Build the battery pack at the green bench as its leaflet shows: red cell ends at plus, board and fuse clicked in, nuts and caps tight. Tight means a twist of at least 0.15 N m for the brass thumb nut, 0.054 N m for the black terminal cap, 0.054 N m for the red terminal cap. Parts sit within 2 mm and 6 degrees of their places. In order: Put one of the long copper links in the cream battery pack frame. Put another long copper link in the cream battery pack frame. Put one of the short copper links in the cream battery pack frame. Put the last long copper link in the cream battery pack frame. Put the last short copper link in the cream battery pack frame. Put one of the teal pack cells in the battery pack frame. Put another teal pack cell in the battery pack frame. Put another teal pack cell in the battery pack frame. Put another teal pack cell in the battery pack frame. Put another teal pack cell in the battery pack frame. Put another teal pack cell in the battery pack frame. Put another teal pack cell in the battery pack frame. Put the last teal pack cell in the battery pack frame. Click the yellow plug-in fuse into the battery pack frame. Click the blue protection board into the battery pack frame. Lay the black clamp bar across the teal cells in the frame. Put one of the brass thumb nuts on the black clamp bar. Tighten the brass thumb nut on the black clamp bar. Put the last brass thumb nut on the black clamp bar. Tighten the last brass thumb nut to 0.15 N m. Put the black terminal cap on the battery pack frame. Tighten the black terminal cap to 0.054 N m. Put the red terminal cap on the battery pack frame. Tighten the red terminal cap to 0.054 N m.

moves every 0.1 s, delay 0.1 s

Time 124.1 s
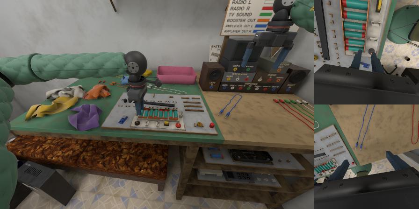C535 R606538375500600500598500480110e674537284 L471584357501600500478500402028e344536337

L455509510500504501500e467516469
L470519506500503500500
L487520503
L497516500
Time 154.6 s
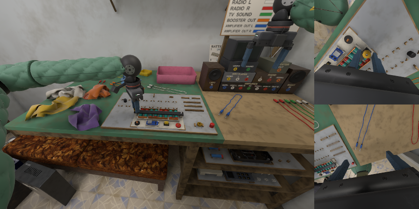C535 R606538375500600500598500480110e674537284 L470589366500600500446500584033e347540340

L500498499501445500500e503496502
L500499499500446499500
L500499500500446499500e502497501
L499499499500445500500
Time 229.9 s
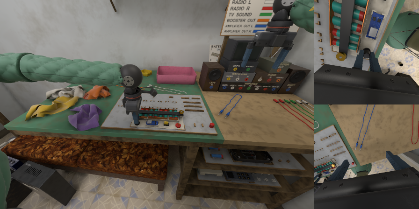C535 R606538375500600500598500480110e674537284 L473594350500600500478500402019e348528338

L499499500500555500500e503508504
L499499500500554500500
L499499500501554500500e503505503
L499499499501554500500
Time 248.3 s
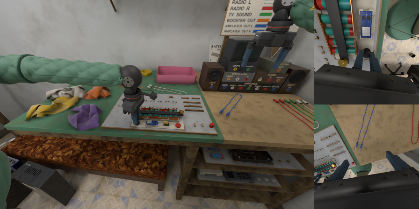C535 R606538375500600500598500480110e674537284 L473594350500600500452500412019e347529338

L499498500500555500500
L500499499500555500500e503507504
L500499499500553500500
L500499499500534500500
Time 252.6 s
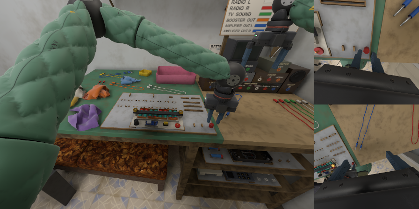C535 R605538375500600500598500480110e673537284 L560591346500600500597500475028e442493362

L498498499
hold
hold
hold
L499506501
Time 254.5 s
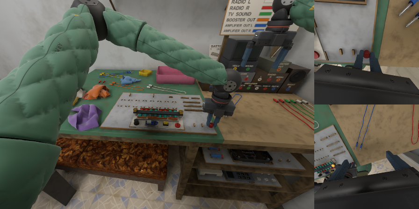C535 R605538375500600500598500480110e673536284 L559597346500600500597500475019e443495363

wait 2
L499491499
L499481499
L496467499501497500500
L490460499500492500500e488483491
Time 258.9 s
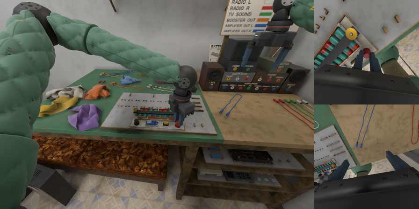C535 R606538375500600500598500480110e673537284 L521593346500600500529500404019e401501360

L499500499500558500500e499522509
L498500499500558500500
L498500499500558500500e498521508
L498500499500558501500
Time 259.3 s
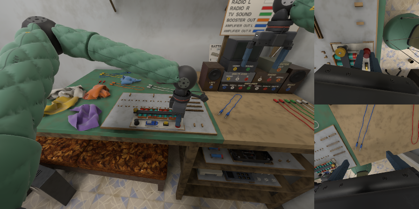C535 R606538375500600500598500480110e673537284 L521594346501600500457500410019e400507362

L499500499501559500500e501519507
L499500500500558500500
L499500500500558500500e500518506
L499500500500558500500
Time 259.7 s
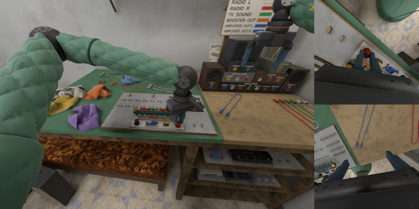C535 R606538375500600500598500480110e673537284 L521594346500600500403500474019e399514365

L499500500500556500500e500517505
L499500500500556500500
L499500499500555500500e500517505
L499500499500555499500e500515504
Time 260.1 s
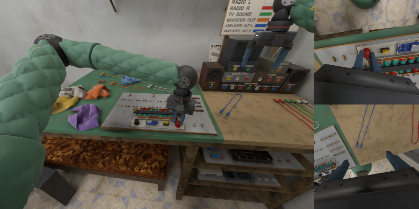C535 R606538375500600500598500480110e673537284 L521593346500600500421500562019e398521366

L499500499500555500500
L499500499500554500514e500516504
L499500499500538500508
L499500499500518500500
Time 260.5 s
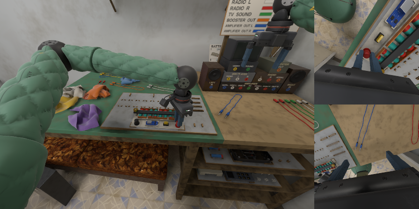C535 R606538375500600500598500480110e673537284 L521594346500600500481500598033e398525367

hold
hold
hold
L499498499500499499500
L499498499500483499500
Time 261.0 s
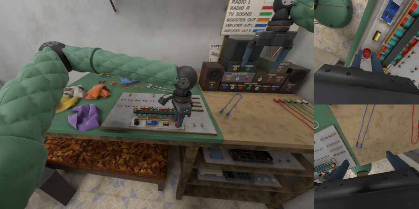C535 R606538375500600500598500480110e673537284 L521594346500600500485500599027e398525367

L499499499500460500500e501495500
L499499499500446500500
L500498499500443500500e504488498
L499499499500443500500
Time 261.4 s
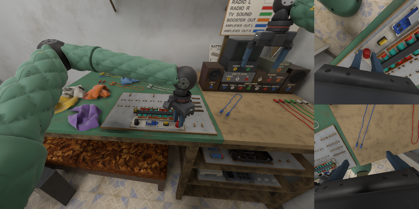C535 R606538375500600500598500480110e674537284 L521594346500600500433500574027e398522366

L499498500500442500500e503490498
L499499500500443500500
L499498499500442500500e504489498
L499499499500441500500
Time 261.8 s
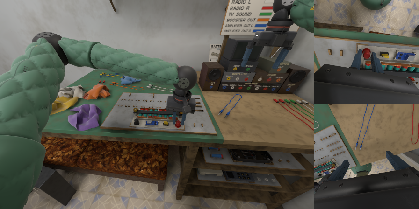C535 R606538375500600500598500480110e673537284 L521594346500600500400500499027e399516365

L500498499501442500500e505486497
L499499500500442500500
L499498500500442500500e504488497
L499499500500442500500
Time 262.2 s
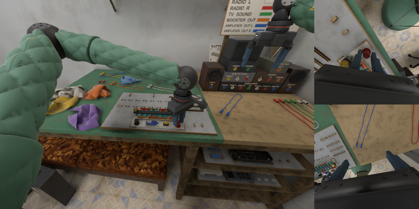C535 R606538375500600500598500480110e673537284 L521594346500600500435500424027e400509363

L499498499500443500500e505486496
L499499499500442500500
L499498499501442500500e506486496
L499499499500442500500e506484495
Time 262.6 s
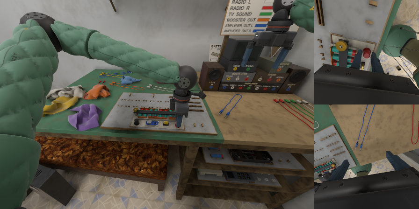C535 R606538375500600500598500480110e673537284 L521594347500600500513500401027e401502361

L499498499500442499500
L499498499500444499500e507484494
L499499499500443500500
L499498500500443500500e510483494
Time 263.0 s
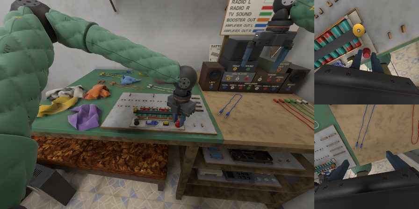C535 R606538375500600500598500480110e673537284 L521594346500600500583500444027e404493357

L499499500500442500500
L499498499500442500500e510481492
L498499499500443500500
L499498499501444500500e514479490
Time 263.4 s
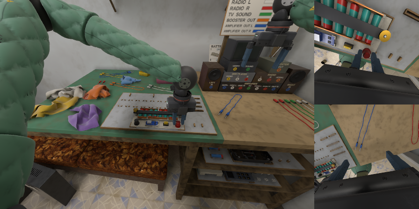C535 R606538375500600500598500480110e673537284 L521594346500600500597500525027e407484353

L499499499500443500473
L499498499500460499500e511486493
L499499500500482499500
hold
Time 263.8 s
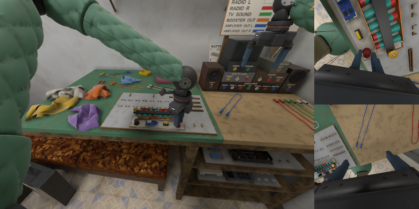C535 R606538375500600500598500480110e673537284 L521594347500600500560500580019e410477348

hold
hold
L499499499501524500500
L499499499501547500500e492526516
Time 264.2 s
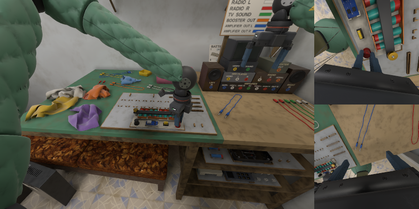C534 R605538375500600500598500480110e673537284 L521594347500600500561500579019e410478350

L499499499500557500500
L499499499500558500500e492529516
L499499499500559500500
L499499499500558500500e494527514
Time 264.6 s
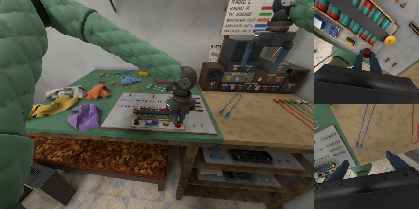C535 R605538375500600500598500480110e673537284 L521594346500600500600500508019e405489355

L499499499500558500500
L499499499500558500500e496525512
L499499499500558500500
L499499499500557500500e498523510
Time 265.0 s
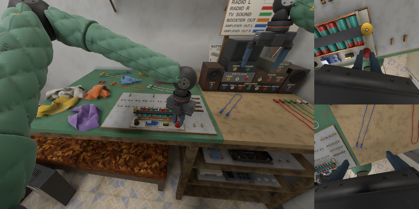C535 R606538375500600500598500480110e673537284 L521594346500600500572500431019e402498359

L499499499500558500500
L499499499500557501500e499521509
L499499499500558500500
L499499499500558500500e499520508
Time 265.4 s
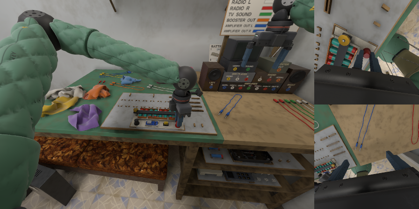C535 R606538375500600500598500480110e673537284 L521594346500600500495500400019e400506362

L499499499500557500500
L499499499500558500500e500519507
L499499499500557500500
L499499499500558500500e500518506
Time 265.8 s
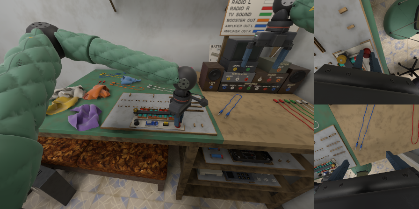C535 R606538375500600500598500480110e673537284 L521594346500600500422500437019e399513364

L499499499500557500500
L499499499500557500500e500517505
L499499499500558500500
L499499499500558500500e500516505
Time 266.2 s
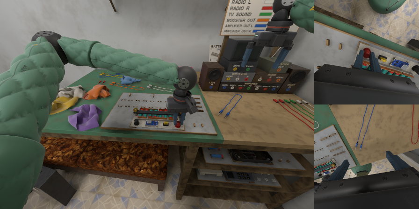C535 R606538375500600500598500480110e673537284 L521594346500600500400500505019e398517365

L499499499500559500500
L499499499500558500500e501515504
L499499499500557500500
L499499499500554500515e500515504
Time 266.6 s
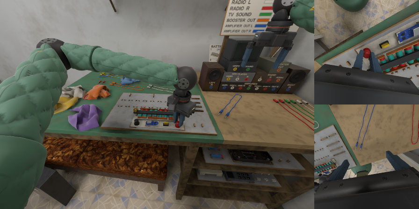C535 R606538375500600500598500480110e673537284 L521594346500600500446500584019e398524367

L498499499500535500507
hold
L499499499
L500498499500496500500
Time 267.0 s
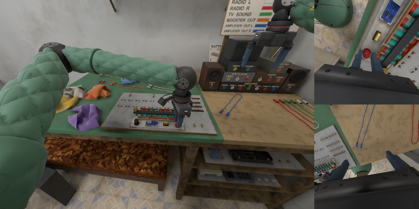C535 R606538375500600500598500480110e674537284 L521594346500600500485500599026e397526367

L500499499500476500500
L499499499500455500500e502493499
L499499499500445500500
L499498499500443500500e502489498
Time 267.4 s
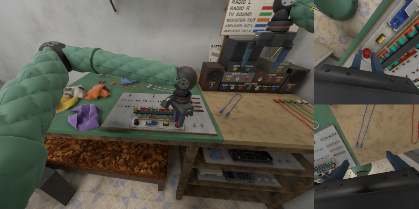C535 R606538375500600500598500480110e673537284 L521594346500600500445500583026e398523367

L499498499500442500500
L499498500500441500500e503489498
L499499500500442500500
L499499499501442500500e503489498
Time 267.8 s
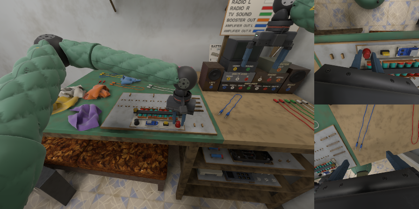C535 R606538375500600500598500480110e673537284 L521594346500600500403500524026e398519366

L499499499501442500500
L499498499500442500500e504488497
L499498499500443500500
L499498499500443499500e505487496
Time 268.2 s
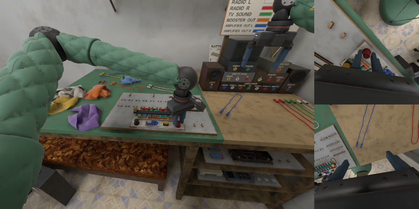C535 R606538375500600500598500480110e673537284 L521594346500600500418500443026e399513364

L499499500500443499500
L499498500500443500500e505488497
L499499499500444500500
L500498499500442500500e507485496
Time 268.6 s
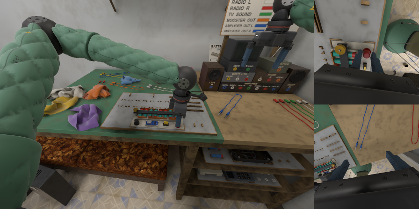C535 R606538375500600500598500480110e673537284 L521594347500600500499500400026e401504361

L499499499500443500500
L499498500500443500500e507484495
L498499499500443499500
L499498499500442499500e508483493
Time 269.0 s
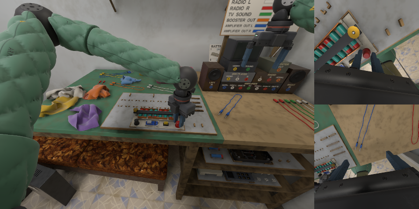C535 R606538375500600500598500480110e673537284 L521594347500600500574500433026e403496358

L499498499500443500500
L499498500500443500500e511482493
L499499500500442500500
L499499499500443500500e512480491
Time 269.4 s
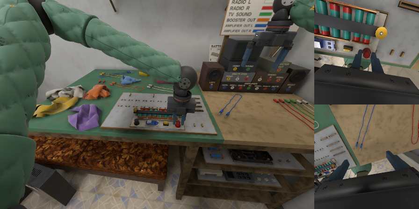C535 R606538375500600500598500480110e673537284 L521594347500600500599500510026e406487354

L499499499500442500500
L499498499501447500474e513480490
L499498499500466499500
L499498499500487499500
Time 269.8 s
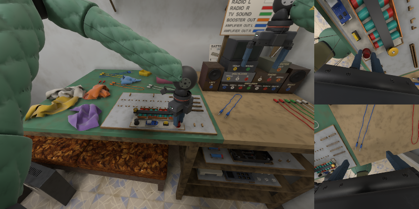C535 R606538375500600500598500480110e673537284 L521594347500600500563500578021e410478349

hold
hold
hold
L498499499500524500500e498514510
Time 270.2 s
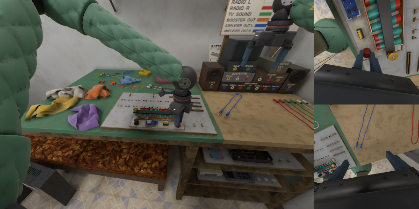C535 R605538375500600500598500480110e673537284 L521594347500600500559500581019e410478349

L498499499500548500500
L499499500500557500500e492529517
L499499500500557500500
L499499499500558500500e494528515
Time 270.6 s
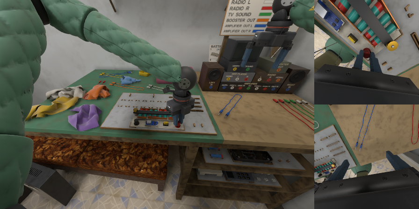C535 R605538375500600500598500480110e673537284 L521594347500600500596500529019e406487354

L499499499500558500500
L499499499500559500500e496526513
L499499499500557500500
L499499499500557500500e497523510
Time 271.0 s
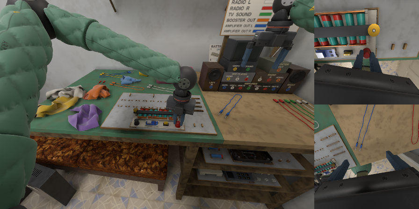C535 R606538375500600500598500480110e673537284 L521594346500600500585500447019e403497358

L499499499500557500500
L499499499500557500500e498522509
L499499499500558500500
L499499499500558500500e498522509
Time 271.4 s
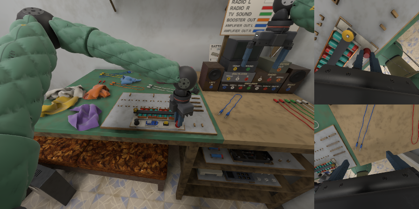C535 R606538375500600500598500480110e673537284 L521594346500600500527500404019e401503361

L499499499500558500500e499520508
L500499499500557500500
L499499499500558500500e499519507
L499499499500557500500
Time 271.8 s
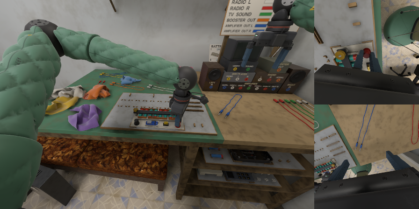C535 R606538375500600500598500480110e673537284 L521594347500600500446500416019e400510363

L499499499500557500500e499518506
L499499498500558500500
L499499498500559500500e500517505
L499499499500557500500
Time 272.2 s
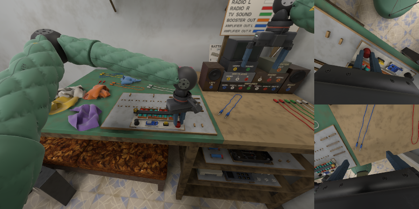C535 R606538375500600500598500480110e673537284 L521594346500600501400500495019e398518365

L499499499500558500500e499518505
L499499499500559500500e501515504
L499499499500558500500
L499499499500558500500e500516504
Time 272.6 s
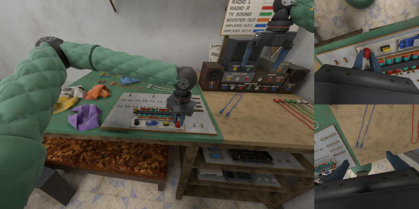C535 R606538375500600500598500480110e673537284 L521594346500600501431500572019e398523367

L498499499500553500515
L498499499500534501507
L498499499500513501500
L499499499500502500500
